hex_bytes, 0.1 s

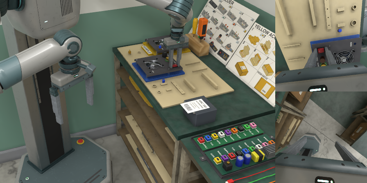R -208 728 939, 0 100 0, -64 0 -77, 128. L 217 965 1671, 0 100 0, -93 0 -37, 34. Base. Camera 1027, 1 57 82, 100 -1 0

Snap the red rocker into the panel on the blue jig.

8008008008008008000008007FE7FB8067F87FEA88800800800
